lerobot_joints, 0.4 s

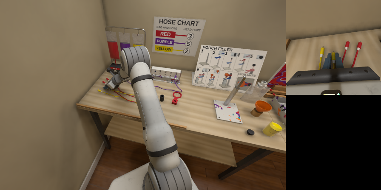R joints 5 50 88 -98 -38 -121, 778 76 21, 51 57 -64, 75 -67 0, 13. Torso joints 414. Base. Camera -2 117 649, 65 -29 -70, -41 -91 0
{"j1.pos": 4.9, "j2.pos": 49.7, "j3.pos": 88.3, "j4.pos": -97.8, "j5.pos": -38.2, "j6.pos": -120.7, "grip.pos": 11, "t1.pos": 413.9, "forward.pos": 0.0, "left.pos": 0.0, "turn_left.pos": 0.0}

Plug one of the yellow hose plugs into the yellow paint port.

{"j1.pos": 5.8, "j2.pos": 46.0, "j3.pos": 90.1, "j4.pos": -99.6, "j5.pos": -36.0, "j6.pos": -116.2, "grip.pos": 0, "t1.pos": 413.9, "forward.pos": 0.3, "left.pos": 0.0, "turn_left.pos": 0.0}
